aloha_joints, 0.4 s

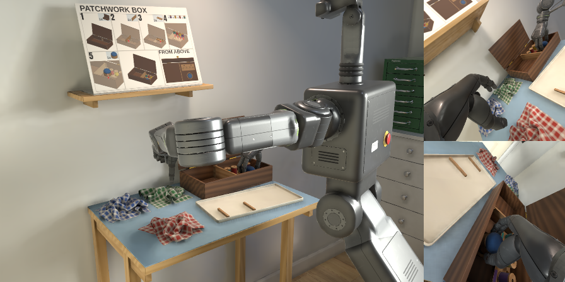R joints 73 56 -94 96 95 -37 -43, 485 -211 49, 16 -5 -99, 32 95 0, 47, tips 16 15 125, 24 77 125, 7 77 125, -10 43 56, -22 42 51. L joints 107 80 -117 113 108 -24 -24, 462 277 201, 25 -23 -94, -69 64 -34, 73, tips 15 -2 125, 24 -90 126, 6 -91 125, -10 -40 66, -21 -39 60. Torso joints 320. Base. Camera -393 1082 604, 62 -74 -26, -77 -64 -2
[1.864, 1.395, -2.035, 1.976, 1.891, -0.411, -0.424, 0.76, 0.015, -0.002, 0.125, 0.024, -0.090, 0.126, 0.006, -0.091, 0.125, -0.010, -0.040, 0.066, -0.021, -0.039, 0.060, 1.283, 0.977, -1.635, 1.670, 1.661, -0.645, -0.750, 0.49, 0.016, 0.015, 0.125, 0.024, 0.077, 0.125, 0.007, 0.077, 0.125, -0.010, 0.043, 0.056, -0.022, 0.042, 0.051, 0.320, 0.000, 0.000, 0.000]

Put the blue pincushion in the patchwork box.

[1.864, 1.396, -2.035, 1.976, 1.892, -0.410, -0.424, 0.76, 0.016, -0.003, 0.124, 0.024, -0.091, 0.126, 0.006, -0.091, 0.125, -0.010, -0.040, 0.066, -0.021, -0.039, 0.060, 1.262, 0.970, -1.636, 1.657, 1.657, -0.629, -0.762, 0.33, 0.016, 0.028, 0.123, 0.023, 0.071, 0.124, 0.006, 0.071, 0.124, -0.010, 0.042, 0.056, -0.021, 0.041, 0.051, 0.320, 0.000, 0.000, 0.000]
